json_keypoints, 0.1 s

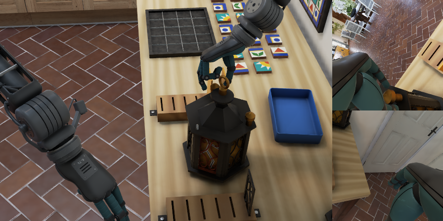R 265 -260 1005, 1 0 -100, 98 17 1, 96, tips 15 -12 123, 21 106 124, 4 106 125, -13 107 122. L 147 176 999, 27 -26 -93, 70 72 0, 22, tips 15 -21 124, 15 -73 125, 6 -43 74, -10 -40 66. Base. Camera 733 -499 1752, -55 47 -69, 65 76 0
{"right": {"points": [263.8, -260.0, 1125.3, 207.8, -269.7, 1004.7, 322.0, -249.7, 1005.8], "thumb": [14.9, -12.0, 123.1], "index": [21.1, 105.7, 124.2], "middle": [3.9, 106.3, 125.3], "ring": [-12.6, 106.7, 121.6]}, "left": {"points": [114.8, 206.9, 1110.2, 161.6, 190.9, 998.9, 132.4, 160.8, 998.8], "thumb": [15.0, -21.0, 123.9], "index": [15.2, -72.6, 125.2], "middle": [6.2, -43.4, 73.9], "ring": [-9.7, -39.9, 65.7]}, "base": [0.0, 0.0, 0.000]}

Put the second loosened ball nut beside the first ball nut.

{"right": {"points": [264.0, -260.1, 1125.3, 207.9, -269.7, 1004.8, 322.1, -249.7, 1005.9]}, "left": {"points": [123.6, 198.4, 1113.8, 163.0, 189.7, 998.9, 134.0, 159.8, 998.8], "thumb": [14.5, -20.4, 123.9], "index": [15.1, -72.7, 125.1], "middle": [6.1, -43.4, 73.8], "ring": [-9.7, -39.9, 65.4]}}
